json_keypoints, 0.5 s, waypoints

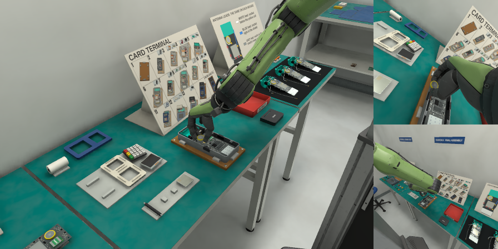R 235 -453 898, -1 2 -100, 17 -99 -3, 18, tips 15 30 124, 24 63 125, 6 63 125, -10 42 58. Base. Camera 713 89 1443, -51 -65 -57, -79 61 0
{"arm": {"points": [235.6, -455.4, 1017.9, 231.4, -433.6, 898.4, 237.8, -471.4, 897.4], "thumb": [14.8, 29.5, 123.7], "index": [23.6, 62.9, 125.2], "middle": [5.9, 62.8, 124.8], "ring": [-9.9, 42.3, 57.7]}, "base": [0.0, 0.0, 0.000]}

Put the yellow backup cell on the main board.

{"arm": {"points": [201.7, -470.6, 1012.6, 200.8, -458.2, 892.7, 202.3, -482.5, 892.6], "thumb": [16.1, 35.1, 123.0], "index": [23.5, 60.5, 125.8], "middle": [5.9, 61.2, 124.3], "ring": [-9.8, 41.4, 59.4]}, "base": [0.1, 0.0, 0.000]}
